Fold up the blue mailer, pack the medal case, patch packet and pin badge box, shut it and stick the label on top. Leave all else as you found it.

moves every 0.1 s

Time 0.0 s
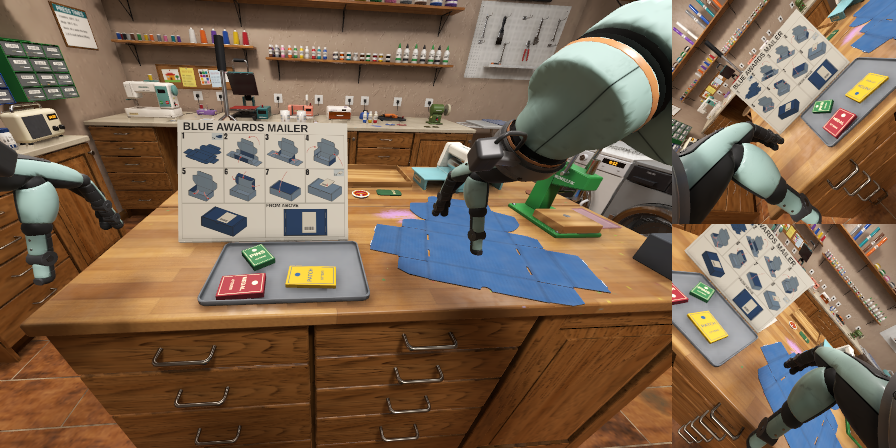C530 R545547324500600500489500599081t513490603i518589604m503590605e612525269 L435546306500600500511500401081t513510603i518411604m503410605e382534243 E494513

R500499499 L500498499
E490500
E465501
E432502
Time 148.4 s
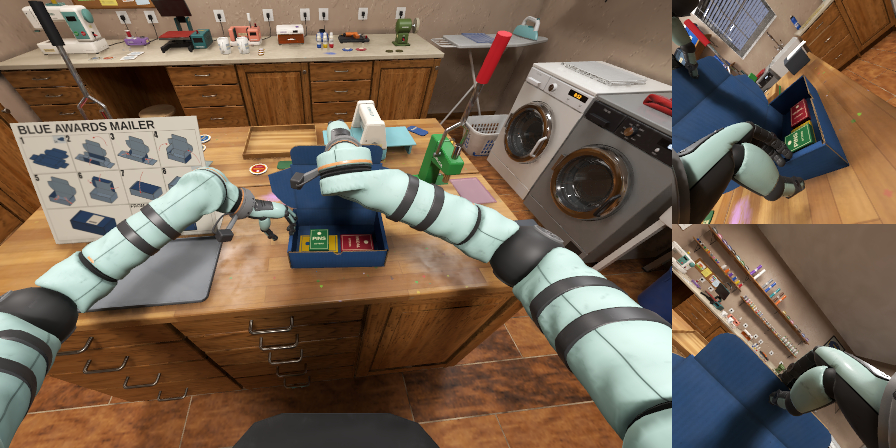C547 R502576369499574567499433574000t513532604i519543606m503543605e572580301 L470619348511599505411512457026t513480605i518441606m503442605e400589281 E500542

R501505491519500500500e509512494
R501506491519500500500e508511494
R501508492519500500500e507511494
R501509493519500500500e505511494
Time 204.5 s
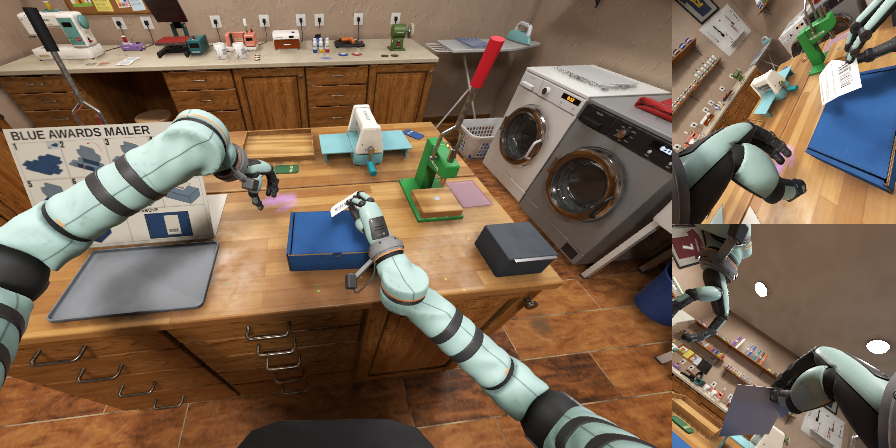C546 R511595350461535585497407536000t513535604i518543605m503542605e584622259 L465594354500600500462500407032t513483605i518438605m503438606e399570288 E499541

R500511497499504511500e487508488 L525505505500508500500
R500515497499505515500e473516478 L532508507500510500500
R500515497499505515500e475513481 L534509508500510500500
R500515495500504510500e486507488 L534509508501510499500
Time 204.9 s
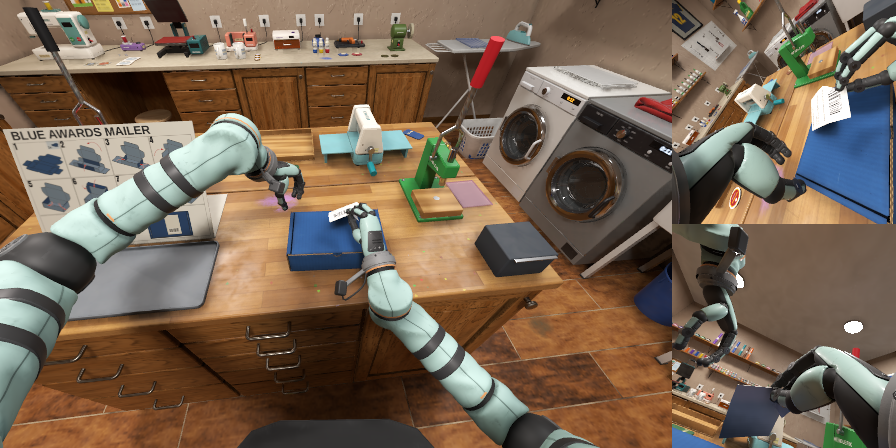C546 R510602349461528587519409538000t513535604i518543605m503542605e576627252 L479598358500600499449499414032t513483605i518438605m503438606e409573294 E499541

R500513494500502504500 L534508508501510499500
R500513494500500501500 L534510506501509500500
R501513494 L534512502501508500500
R501513493 L533514497500505500500
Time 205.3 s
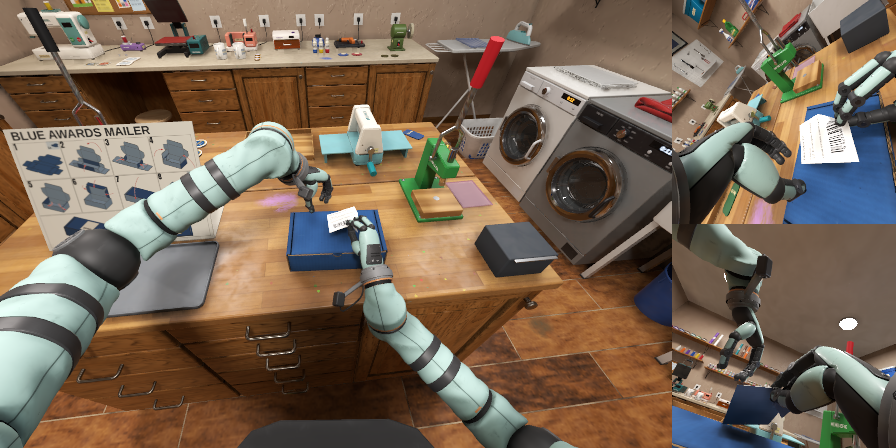C546 R510608346461527588521410537000t513535604i518543605m503542605e575628248 L494604360500600500438500422032t513483605i518438605m503438606e420576298 E499541

R501513493 L530517493
R500513494 L528519491
R500513495 L528519490
R500509497 L520516492
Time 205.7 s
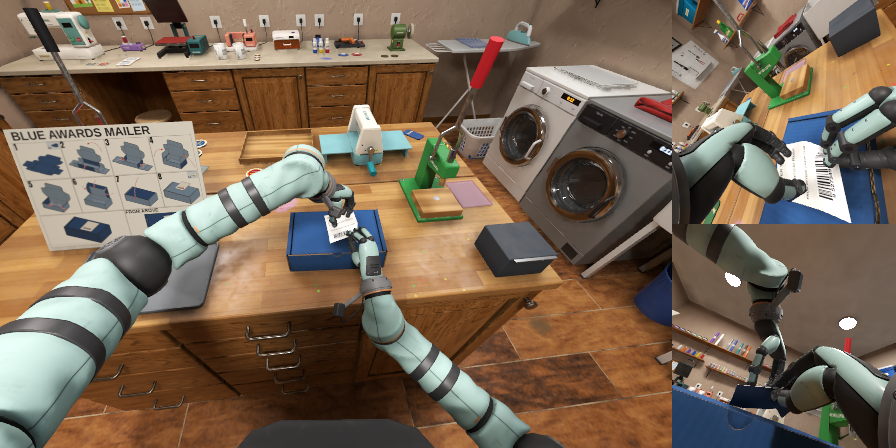C546 R511615344461527588521410537000t513535604i518543605m503542605e576628246 L506613357500600499438499422032t513483605i518438605m503438606e430580299 E499541

L507513496
L500512499
L499512499
Rt501505499 L499513499
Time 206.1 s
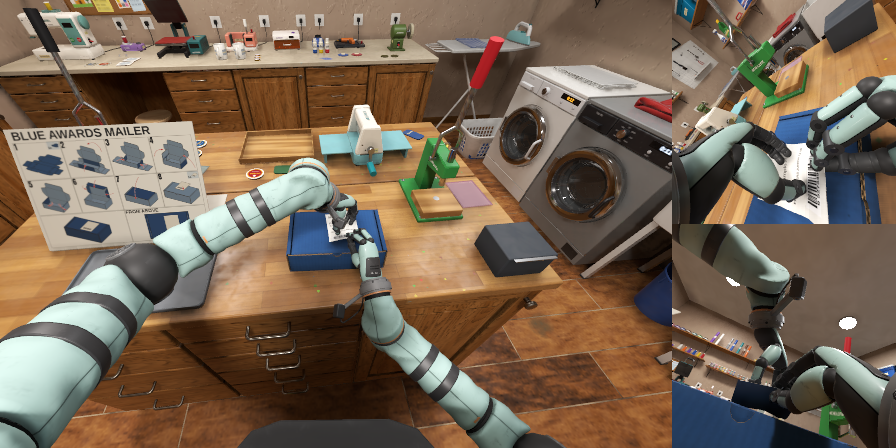C546 R511615345461528588520410538000t513533604i518542605m503543605e576628246 L507618356500600499438500422032t512483605i518439605m503439605e431583298 E499541

R500498498t501507498i499495498 L499513499501501500500
Rt503510497 L499512499
Ri500497499
Rt505512496 Lm500497501
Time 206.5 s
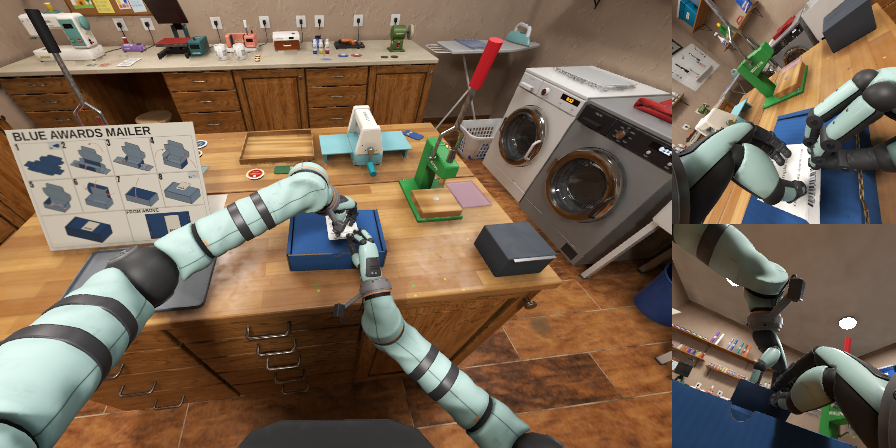C546 R511615345461527588520410537000t511532605i518542604m503543605e576628247 L507619357501600501437501422032t512484605i518439605m503440604e431585298 E499541

Lt501498500
Rt505511497 Li500498501m500496501
Rt502504499i500498499m500499499
Rt500499500i499500500m500500499 Lt501497500m501495502
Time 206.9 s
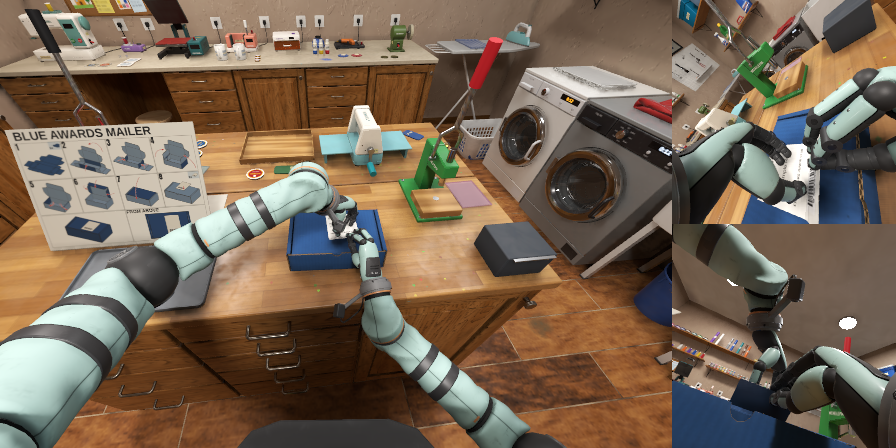C546 R511615345461527588520410537000t511532605i518542605m503544605e576628247 L507619357501600501437501422032t512484605i518439605m503440604e431585298 E499541

Rt500498500i500501500m500501500
Rt500498500i500502500m500502500 Lm501495502
Rt501498500i500503500m500503500 Li500498501
Rt501496500i500505500m500504500 Lt501497500m500495502
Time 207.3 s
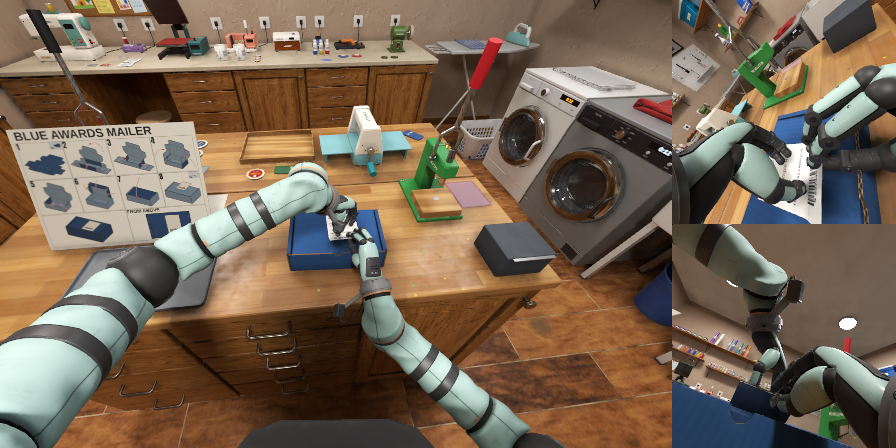C546 R511615345461527588520409537004t509529605i518544605m503546605e576629247 L507619357501600501437502422032t512484605i518439605m504439605e431585299 E499541

Rt502493499i500508500m500508500
Rt504494499i500508500 Lm500495502
Ri500506501 Li500498501m500494502
Rt505498500
